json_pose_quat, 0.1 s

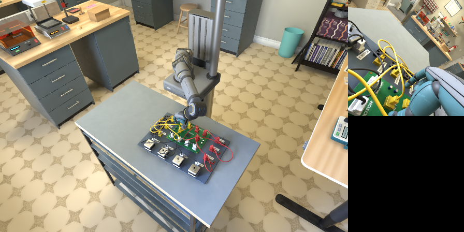R 459 270 924, 0 -1 -100, -16 -99 1, 36, tips 13 5 104, 13 71 105, 6 37 62. Base. Camera 1008 718 1758, -51 -45 -73, -62 78 -5
{"arm": {"position": [0.459, 0.270, 0.924], "rotation": [0.005, 0.997, -0.083, 0.000], "gripper": 0.036, "thumb": [0.013, 0.005, 0.104], "index": [0.013, 0.071, 0.105], "middle": [0.006, 0.037, 0.062]}, "base": [0.000, 0.000, 0.000]}

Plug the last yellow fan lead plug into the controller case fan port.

{"arm": {"position": [0.450, 0.276, 0.966], "rotation": [-0.008, 0.997, -0.078, 0.021], "gripper": 0.033, "thumb": [0.013, 0.008, 0.104]}}
